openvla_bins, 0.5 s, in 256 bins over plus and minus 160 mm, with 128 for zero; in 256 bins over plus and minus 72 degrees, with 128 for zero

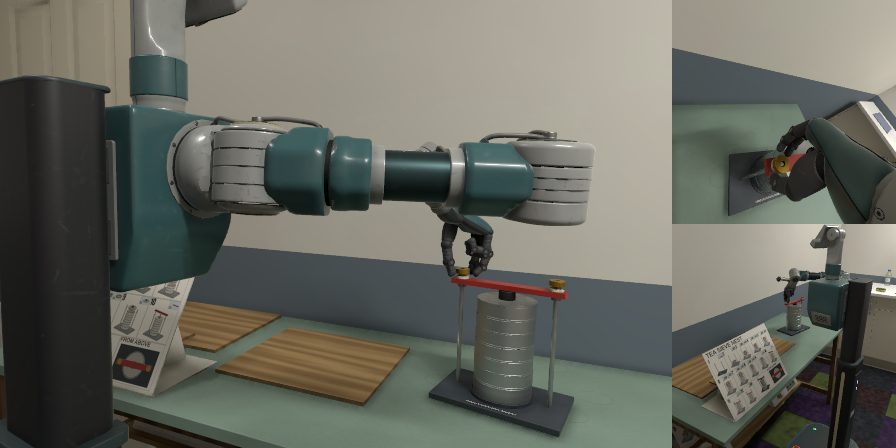R 250 88 913, -3 99 10, 95 -1 32, 33, tips 15 23 124, 24 70 125, 7 71 125, -10 40 65, -21 39 58. Base. Camera 416, 2 -100 -10

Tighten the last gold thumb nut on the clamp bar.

127 127 128 129 89 123 55 128 128 128 128 121 128 128 122 128 128 129 129 128 128 128 128 128 128
